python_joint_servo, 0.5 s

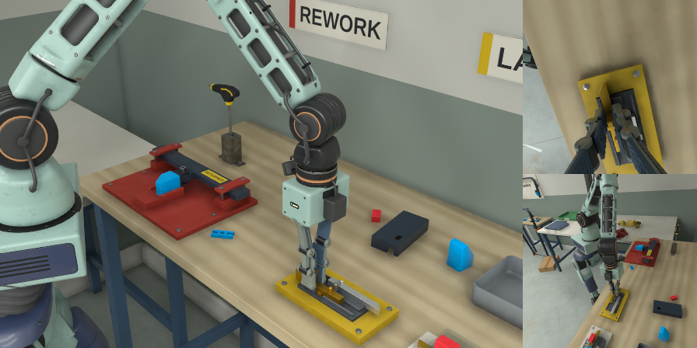R joints -10 40 -38 111 36 42 15, 465 -156 49, 0 -1 -100, 90 44 0, 11. Torso joints 395. Base. Camera 152 -938 667, 24 86 -45, 96 -28 -1
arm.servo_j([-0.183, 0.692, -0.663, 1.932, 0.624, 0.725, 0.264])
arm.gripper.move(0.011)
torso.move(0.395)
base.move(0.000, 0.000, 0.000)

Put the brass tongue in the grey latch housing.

arm.servo_j([-0.181, 0.694, -0.661, 1.932, 0.626, 0.723, 0.262])
arm.gripper.move(0.026)
